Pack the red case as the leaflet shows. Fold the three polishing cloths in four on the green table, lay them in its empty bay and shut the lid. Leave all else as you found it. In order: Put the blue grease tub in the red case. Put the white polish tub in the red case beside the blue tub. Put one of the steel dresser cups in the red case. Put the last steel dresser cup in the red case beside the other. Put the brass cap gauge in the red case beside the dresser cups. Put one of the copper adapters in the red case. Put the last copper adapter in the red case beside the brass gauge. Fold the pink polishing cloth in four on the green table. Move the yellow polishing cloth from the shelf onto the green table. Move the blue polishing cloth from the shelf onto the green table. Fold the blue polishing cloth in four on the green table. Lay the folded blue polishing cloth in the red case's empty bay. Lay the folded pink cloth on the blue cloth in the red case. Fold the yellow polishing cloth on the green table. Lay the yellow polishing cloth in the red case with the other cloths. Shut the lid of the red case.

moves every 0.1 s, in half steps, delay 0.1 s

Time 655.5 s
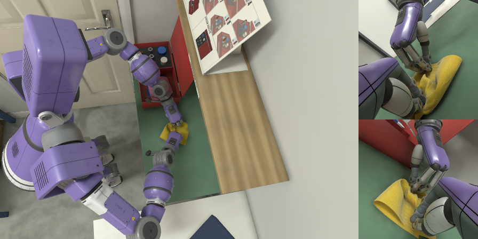C568 R523777326522596518534476591000t514547623i521553626m504552625r488547622e491711227 L523776350525596490455521587000t514452621i522450625m504452625r487453622e449699414

R507504488
R507504488 L500502500
R509504485
R509504485
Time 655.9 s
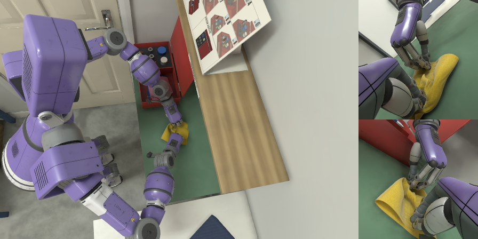C568 R524777324522596518533476591000t514547623i521553626m504552625r488547622e490710225 L523776350525596490455521587000t514452621i522450625m504452625r487453622e449699414

R509506487
R509506487
R509504485
R507506486
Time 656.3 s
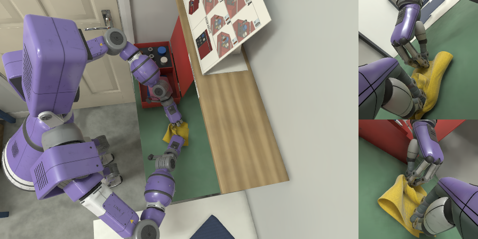C568 R526777322522596518533475591000t514547623i521553626m504552625r488547622e490708224 L523776350525596490455521587000t514452621i522450625m504452625r487453622e449699414

R507506486
R509506485 L502504499
R509506485 L502502499
R509506485 L500502500
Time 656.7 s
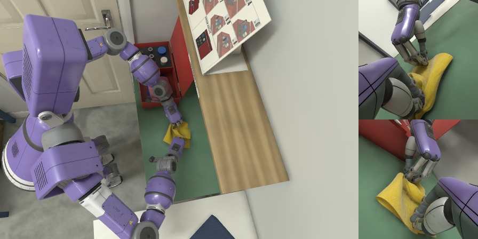C568 R527777319522596518533475591000t514547623i521554626m504552625r488547622e489707223 L523776350525596490455521587000t514452621i522450625m504452625r487453622e449699414

R509506485
R509506485
R509506485
R509506485
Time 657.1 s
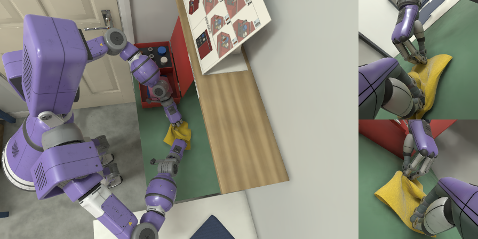C568 R528777317522596518533475591000t514547623i521554626m504552625r488547622e489705222 L523776350525596490455521587000t514452621i522450625m504452625r487453622e449699414

R507506488
R506504490
R504504491
hold
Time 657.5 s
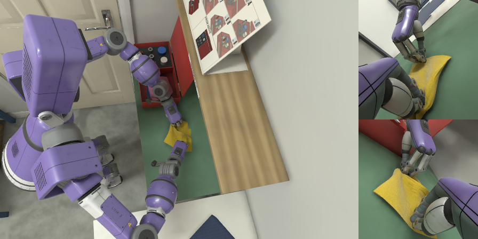C568 R529777315521596518533475591000t514547623i521554626m504552625r488547622e489704221 L523776350525596490454521587000t514452621i522450625m504452625r487453622e449699414

hold
hold
hold
hold
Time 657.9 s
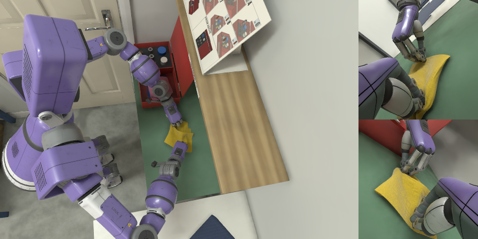C568 R530777315522596518533475591000t514547623i521554626m504552625r488547622e489704221 L523776350525596490455521587000t514452621i522450625m504452625r487453622e449699414

hold
hold
L501498502
L501490502
L501478502
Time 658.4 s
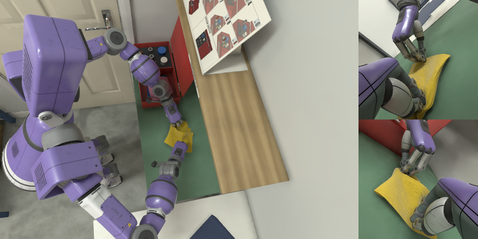C568 R530777315522596518533475591000t514547623i521554626m504552625r488547622e489704221 L523775350525596490455521587000t514452621i522450625m504452625r487453622e449698414

L499468502
L499462502
L497462503
L491460506501502502500
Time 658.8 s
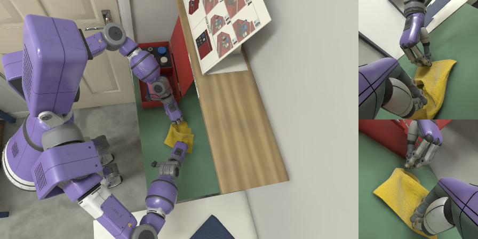C568 R530777315522596518533475591000t514547623i521554626m504552625r488547622e489704221 L522768350525596490455521587000t514452621i522450625m504452625r487453622e449691416

L488456511m501509494r500496500
L484454517501500504500
L480454520502500506500
L478450520503500505500t503477487i497518491m497507496
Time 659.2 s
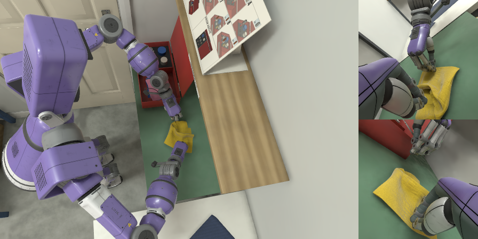C568 R530777315522596518533475591000t514547623i521554626m504552625r488547622e489704221 L519758354523597491455519587000t516452622i522449626m508451625r487449622e446683419

L476452521503500505500t501485492i498514494m496504498
L476452521503502505500t501493496i499509497m497502500
L480458520503502505500t500503500i498502500m499499501
L485468514t499507501i497496501m500498501
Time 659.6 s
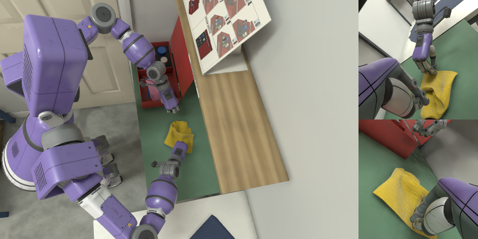C568 R530777315522596518533475591000t514547623i521554626m504552625r488547622e489704221 L513747359519598494455514588000t513453621i523451625m503451625r487449622e441674422

L490480509i499498501
L495490505501500502500
hold
Lt500504501m499498501
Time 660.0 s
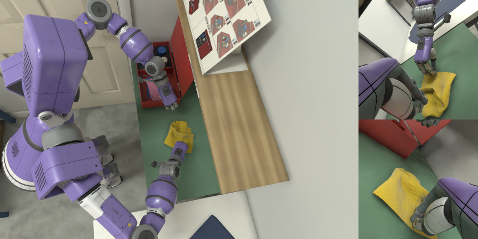C568 R530777315522596518533476591000t514547623i521554626m504552625r488547622e489704221 L512745360518598494454514588000t513454620i523450626m503450625r487449622e439672423

hold
Li501499500
L501498498498500499500
L504496491495500497500
L508490481491500496500t501495498i499503499m501502499
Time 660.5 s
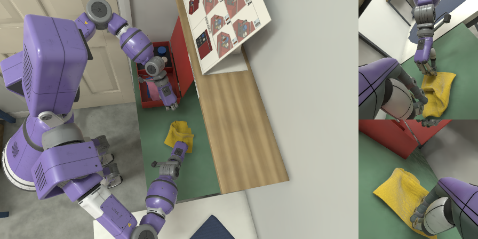C568 R530777315522596518533476591000t514547623i521554626m504552625r488547622e489704221 L513745359519598493455515588000t513457621i524449626m502449626r487449622e439672424

L514484474486500495500t503480491i498512495m501507496e507506496
L521478468483498492500t505469482i497520490m502511493e507508496
L524474465480496489500t504477488i497514493m501508495e507508496
L530468463476494486500t502492496i499506498m502505498e507510496
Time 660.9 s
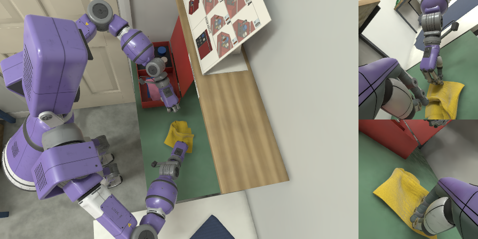C568 R530777315522596518533476591000t514547623i521554626m504552625r488547622e489704221 L517740352525595481455529584000t511446617i519454623m502450625r487449622e440674423

L536466464474492486500t502501500i504502500m502503499e509518496
L541462467473488484500t501509503i505497502m502501500e511524495
L546462471473482484500t499512503i501496501m501499500e509524496
L549466481476476488500t498510503e513524493
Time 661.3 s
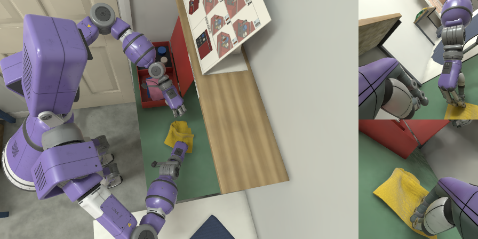C568 R530777315522596518533476591000t514547623i521554626m504552625r488547622e489704221 L526732344537586466452549573000t514449617i524452625m503451625r487449622e443678421

L549474491481474490500t498510503
L547484498484472496500t497509503i501496501
L543492505488470501500i502496502e509526494
L536506509491470506500t497509503e509530494
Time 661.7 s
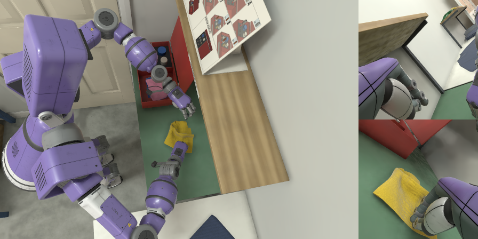C568 R530777315522596518533476591000t514547623i521553626m504552625r488547622e489704221 L535727343546581464442558557000t514450617i523453625m503451625r487449622e445682420

L530520513495470514500t496510503i502495502e510532491
L520528511499476519500i502495502e508528492
L508536508502480522500t496510503m500499501e508526492
L497552505508482529500e513520486
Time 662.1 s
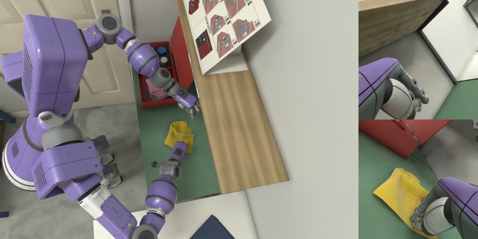C568 R530777315522596518533476591000t514547623i521553626m504552625r488547622e489704221 L540733346542587472424550542000t515451617i526448626m504452624r487449622e447688418

L487566505518482537500e523506477
L477572508528482542500e528494472
L467568509530486542500e526492473
L461556508527490539500m500498501e523490476
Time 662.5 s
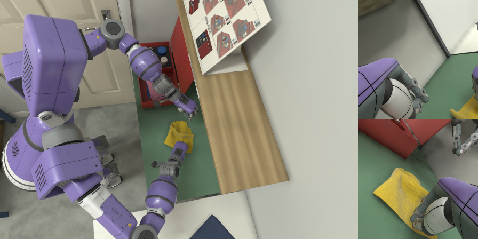C568 R530777315522596518533476591000t514547623i521554626m504552625r488547622e489704221 L536747348520597489410523537000t515453617i526447626m504453624r487449622e452688412

L460546506521494534500i500501500e519492478
L462534506518496528500t495506502i499501499e516494481
L470522504514498523500t495505502i498502499m500498500e512494484
L480514503510500516500e508496490
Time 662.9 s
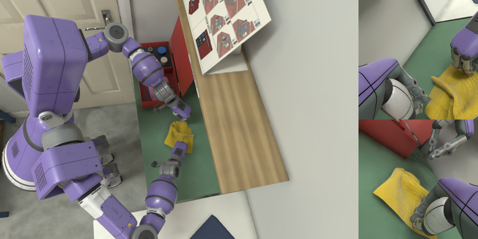C568 R530777315522596518533476591000t514547623i521554626m504552625r488547622e489704221 L526756350497600505406496535000t515454617i525449626m504453624r487449622e455687409

L492506502506500507500
L498502501
Lt495515503i500497501m500497501
Lt495513503
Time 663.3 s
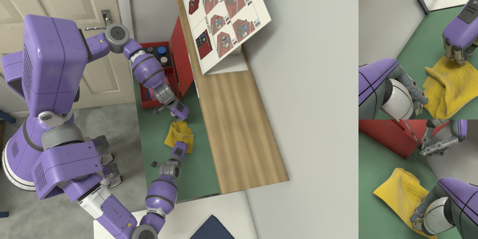C568 R530777315522596518533476591000t514547623i521554626m504552625r488547622e489704221 L524757350492599509407490535000t513457618i524450626m504451624r487449622e456687408

Lt496511502
L502500499t500506501i501487502m500489500r500489500
L506504498501498502500t501509502i500484502m500487500r500484500
L509508496499496502500t502512502i499481500m500484500r500480500
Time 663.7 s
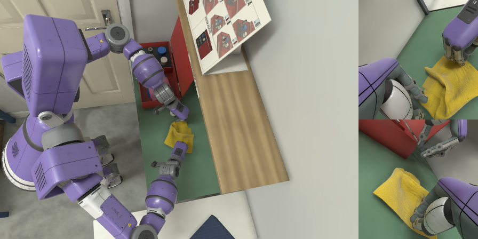C568 R530777315522596518533476591000t514547623i521553626m504552625r488547622e489704221 L524757350492599509407490534011t510469621i524443627m504444625r487443622e456687407

L513512493499496502500t502511502i499484499m500485501
L516514492498494501500t502506501i499489498r500492500
L518516489498494501500i499496498
L518516491499492502500t502500501
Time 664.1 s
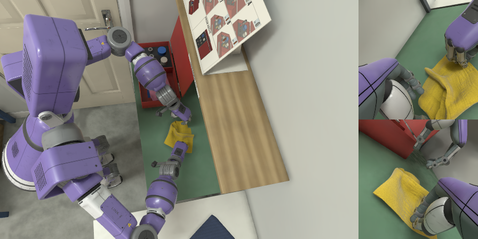C568 R530777315522596518533476591000t514547623i521554626m504552625r488547622e489704221 L527760349490599507406489531040t512481623i523425627m504427625r487426622e458689404

L520516491497492503500i499501499
L520518491497494503500
L520518491499494502500
L519516493498492501500
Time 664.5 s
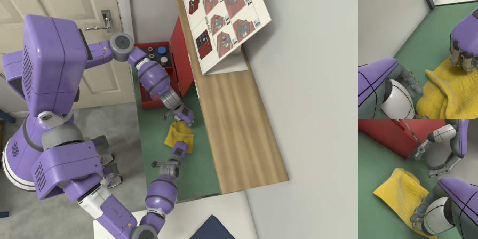C568 R530777315522596518534476591000t514547623i521553626m504552625r488547622e489704221 L531764346488599505404487526040t514481624i522426626m504426626r487425622e461692399

L518516491498492501500t501500501
L517514494499494502500
L513510495
L508506498500498500500t500499500
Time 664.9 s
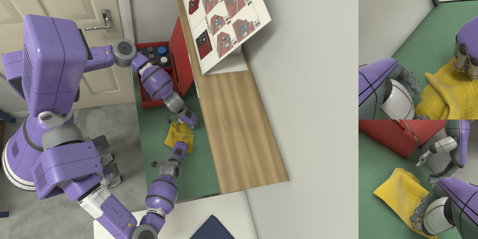C568 R530777315522596518533476591000t514547623i521554626m504552625r488547622e489704221 L535767345486599503403486522040t515481625i522426626m504426626r487425622e463695395

hold
L500502500
hold
hold
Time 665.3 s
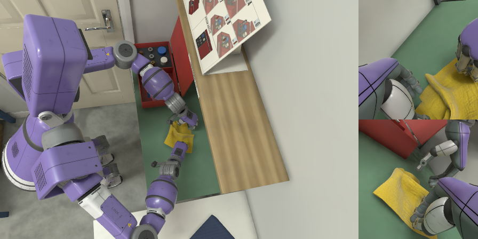C568 R530777315522596518533476591000t514547623i521553626m504552625r488547622e489704221 L535767344486599503403486521039t515480625i522426626m504426626r487425622e463695395

L502504499498498501500
L502508501498496501500
L504514501498492501500
L506520500496488499500
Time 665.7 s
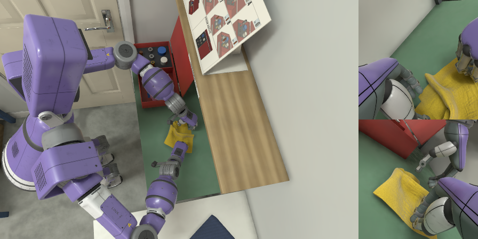C568 R530777315522596518533476591000t514547623i521553626m504552625r488547622e489704221 L536769344486599501403486518039t515480625i522426626m504426626r487425622e463696394

L506522500494488500500
L507522502496488501500
L506516500498490501500
L504512499498494501500
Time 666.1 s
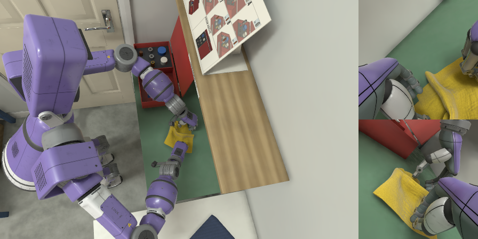C568 R530777315522596518533476591000t514547623i521553626m504552625r488547622e489704221 L537773344485599497402486511039t515480625i522426626m504426626r487425622e463700393

hold
hold
hold
hold
hold
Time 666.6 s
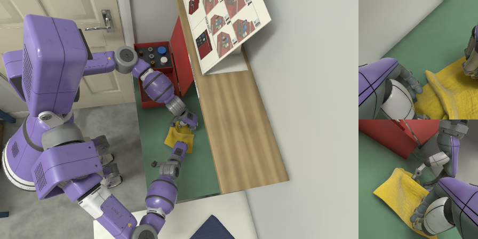C568 R530777315522596518533476591000t514547623i521553626m504552625r488547622e489704221 L537774344485599496401486509039t515480625i522426626m504426626r487425622e463700392

L500502500
L500504500
L502506499
L502506499
L500506500
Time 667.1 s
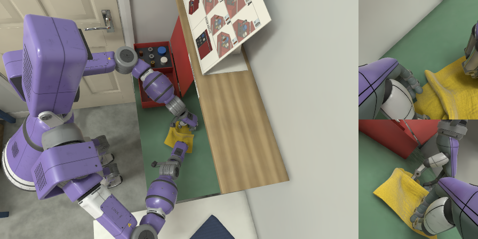C568 R530777315522596518533476591000t514547623i521554626m504552625r488547622e489704221 L537775344485599496401486509039t515480625i522426626m504426626r487425622e463701392

L501508502e500498500
L501508502e500498500
R500500500 L500500500
L500500500500500500500i499499500m500499500
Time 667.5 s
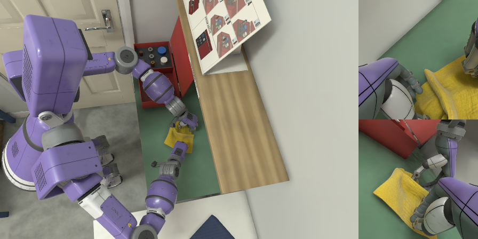C568 R530777315522596518534476591000t514547623i521553626m504552625r488547622e489704221 L537776344486599496401486509039t515480625i522426625m504427625r487425622e463701392

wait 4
Rt502509496i499490496
Rt502505498i499493497m500498499
Rt502503499i499495498m500499499 L500502500i501500500
hold
L500504500
L502504501
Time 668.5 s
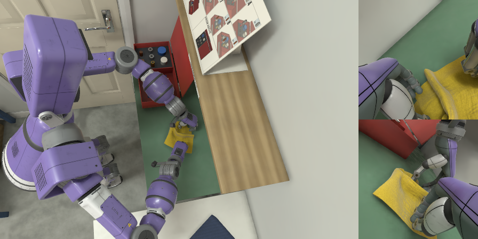C568 R530777315522596518534476591000t514546623i521554626m504552625r488547622e489704221 L537776344486599496401486509039t515480625i521426625m504426625r487425622e463701392

Ri500494498
L506502500
L511504501i499499500
Rt502505499 L513504503i499498500
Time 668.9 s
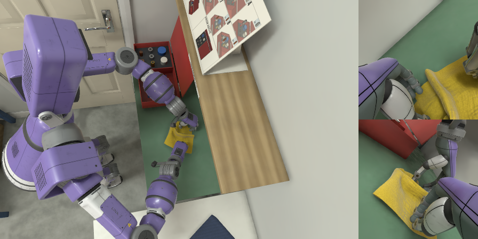C568 R530777315522596518534476591000t514546623i522553626m504552625r488547622e489704221 L539776344486599496401486509038t515480625i521427625m504427625r487425622e463701391

Ri499494498 L513504503m500498501
Rt502505498 L513504503
Rt502506497i499493497m500498499 L513504503
L513504503i500498501m500497501
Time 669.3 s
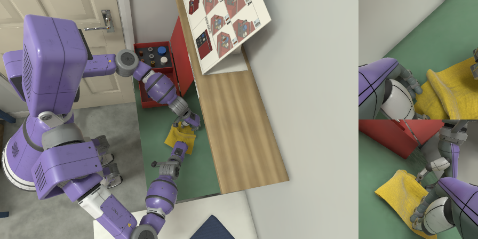C568 R530777315522596518534476591000t514546623i522553626m504552625r488547622e489704221 L542776345486599496401486509038t515480625i521427625m504427625r487425622e464702389

Rt501505498 L513504503i500497501
Rt501503500i499495499m500499500 L515506502
L515506502
Rt502503499 L513506503m500497501
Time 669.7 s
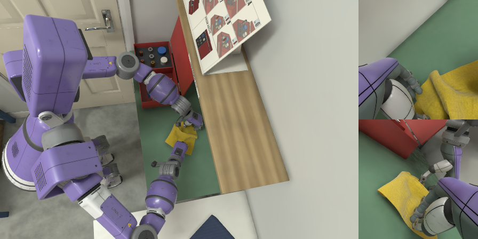C568 R529777315522596518534476591000t514546624i522554626m504553625r488547622e489704221 L545776346486599496401487510039t515480625i521426625m504426625r487425622e465703386

Rt502504498m500498499 L513506503
Rt502505498i499493497 L513506503
L513506503
Rt501504499i499495498 L511504501
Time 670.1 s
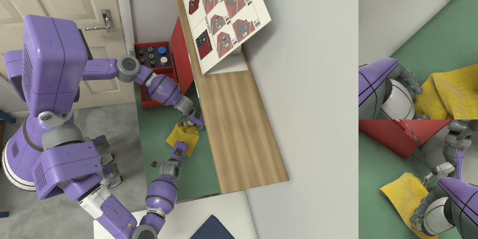C568 R530777315522596518534476591000t514546623i521553626m503552625r488547622e489704221 L548776346486599496401487509039t515480625i521426625m504426625r487425622e466704383

L506504500
Rt502504499 Li501497500
Rt502505498i500493497m501498499
hold
Rt502506498i499493498
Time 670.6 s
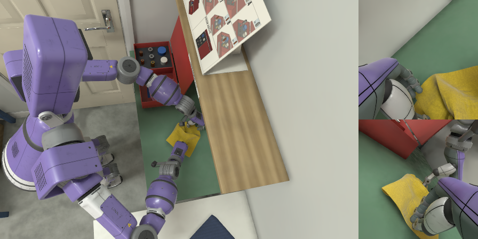C568 R530777315522596518534476591000t514546623i522553626m504552625r488547622e489704221 L548776346486599496401487509040t515480625i522425625m504426625r487425622e466704382

Li500499500
hold
Li499500500
hold
R502498499500498500500t502501499i500497498m500501500r499504500 L498500501
R504494499t501487501i500510500m500510500r499515501 L497494503500502500500
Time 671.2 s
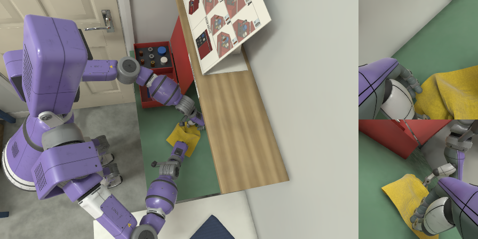C568 R529777315521596518533476591000t514546623i521553626m504552625r488547622e489704221 L548776346486599496401487509040t515480625i521425625m504426625r487425622e466704382

R508488500499494502500t501477502i501520500m500523502r499524501 L493482504i500501500m500498500e493500520
R508480500497490505500t501474501m500517500r500525500 L489468505501504498500m500501500
R510476499495488505500t500483500i500513500m500512500r501514499 L485460504501506498500m500502499
R512478497493488506500i499506499m500505499r501506499 L483460505501506496500
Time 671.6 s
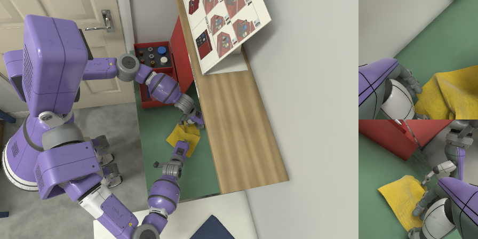C568 R531773314518597517528479594037t515520625i522573626m504573625r487575622e491698222 L546770347488599497401488512040t515480625i521426625m504425626r487425622e465702388

R514482498493486506500 L474462505501508496500
R516488500494484508500e522470519 L467464507501508496500
R517492502494484508500e523476523 L459466509501510496500
R517496504493484506500 L453470510501510496500
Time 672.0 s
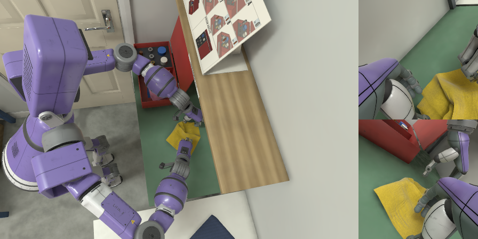C568 R534770314512598514520483597043t515518625i521576625m504576625r488576622e496692226 L541763348491600499402492517039t515480625i521426625m504426625r487425622e461697399

R517500502491482506500 L449468509500510494500
R515500502492482508500 L449470509500512494500
R517498504492482508500 L451470509501512496500
R517500504493482506500 L451470509499510496500
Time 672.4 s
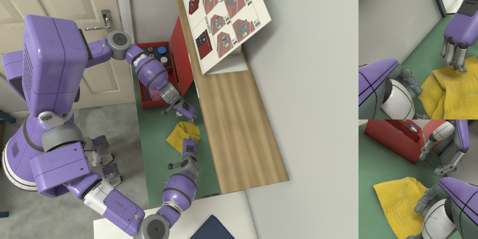C568 R538770314504599509506491599043t515518625i521576625m504576625r488576622e499694231 L529755351497600500404497526039t515480625i521426625m504426625r487425622e454693410

R515502502493484506500 L451468509498510494500
R513504503493488504500 L451468511498512494500e466478538
R507508502495490503500 L453468510498512494500
R504512501496490501500 L453466508498512494500
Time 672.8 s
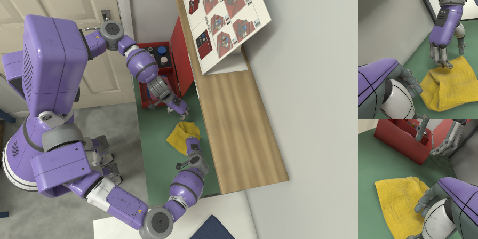C568 R540771315500600505496495600043t515518625i521576625m504576625r488576622e502695236 L519748353502600499406502534039t515480625i521426625m504426625r487425622e446689419

R502514499498492501500 L454466508498512494500
R500512500498494499500 L457468509497512495500
R500510500498496499500 L465476507497510495500
R500508500498496501500 L477484506497506497500
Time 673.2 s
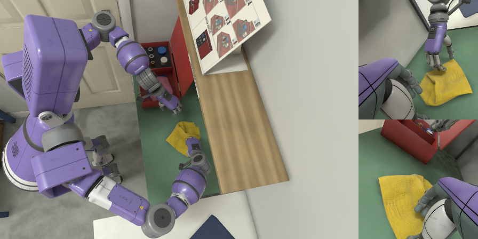C568 R540773315500600503491497600043t515518625i521576625m504576625r488576622e503697238 L510741355507600497409508541039t515480625i521426625m504426625r487425622e438687425

L488490503
L496496501
L498500499500500500500
hold
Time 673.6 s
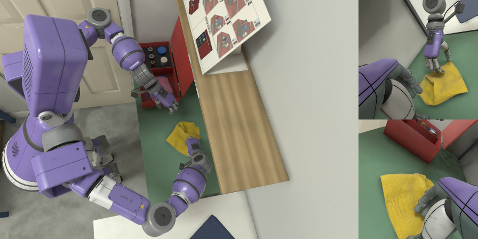C568 R540774315499600503490497599043t515518625i521576625m504576625r488576622e503697238 L508740355508600496410508542039t515480625i521426625m504426625r487425622e436687427

L500502500
hold
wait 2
R500502500
R500504500
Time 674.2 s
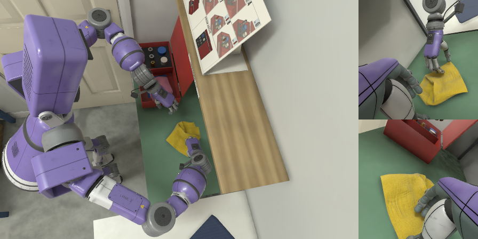C568 R540774315500600503490497599043t515518625i521576625m504576625r488576622e503697238 L508740355508600496410509542039t515480625i521426625m504426625r487425622e436687427

R500506500
R500508500
R500508500
R501508502499500498500
